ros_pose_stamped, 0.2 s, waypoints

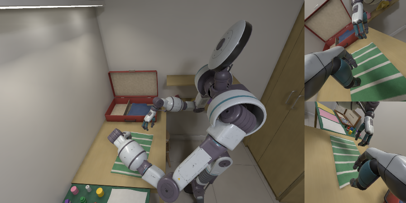R 477 -212 121, 6 4 -100, 73 68 7, 37, tips 21 29 153, 30 87 154, 6 87 154. L 633 -5 130, 0 0 -100, 4 100 0, 41, tips 22 -27 153, 30 -88 155, 6 -89 154. Base. Camera 333 739 1056, 9 -82 -56, -100 -7 -6
right_pose: {position: {x: 0.4775, y: -0.2116, z: 0.1208}, orientation: {x: 0.400, y: 0.916, z: 0.030, w: 0.021}}
right_gripper: {position: 0.0369}
right_thumb: {thumb_x: 0.0211, thumb_y: 0.0294, thumb_z: 0.1530}
right_index: {index_x: 0.0298, index_y: 0.0865, index_z: 0.1543}
right_middle: {middle_x: 0.0057, middle_y: 0.0868, middle_z: 0.1543}
left_pose: {position: {x: 0.6327, y: -0.0049, z: 0.1299}, orientation: {x: 0.019, y: 1.000, z: -0.001, w: 0.001}}
left_gripper: {position: 0.0414}
left_thumb: {thumb_x: 0.0215, thumb_y: -0.0269, thumb_z: 0.1533}
left_index: {index_x: 0.0296, index_y: -0.0882, index_z: 0.1548}
left_middle: {middle_x: 0.0058, middle_y: -0.0892, middle_z: 0.1543}
base: {forward: 0.0000, left: 0.0000, turn_left: 0.000}

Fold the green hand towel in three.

right_pose: {position: {x: 0.4774, y: -0.2112, z: 0.1140}, orientation: {x: 0.339, y: 0.940, z: 0.034, w: 0.017}}
right_gripper: {position: 0.0373}
right_thumb: {thumb_x: 0.0212, thumb_y: 0.0299, thumb_z: 0.1534}
right_index: {index_x: 0.0300, index_y: 0.0873, index_z: 0.1539}
right_middle: {middle_x: 0.0058, middle_y: 0.0871, middle_z: 0.1542}
left_pose: {position: {x: 0.6451, y: -0.0470, z: 0.1268}, orientation: {x: 0.028, y: 1.000, z: -0.001, w: 0.001}}
left_gripper: {position: 0.0386}
left_thumb: {thumb_x: 0.0215, thumb_y: -0.0271, thumb_z: 0.1533}
left_index: {index_x: 0.0296, index_y: -0.0865, index_z: 0.1548}
left_middle: {middle_x: 0.0058, middle_y: -0.0871, middle_z: 0.1543}
